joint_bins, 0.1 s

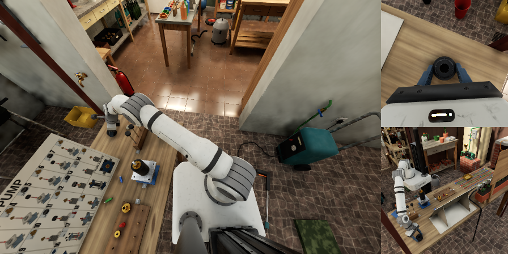R joints -54 72 57 35 39 102, 446 666 26, -13 43 -89, 96 29 0, 56. Torso joints 532. Base. Camera -8 147 788, 52 -3 -85, -5 -100 0

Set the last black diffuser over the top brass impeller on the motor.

128 126 129 127 129 129 119 128 128 128 128
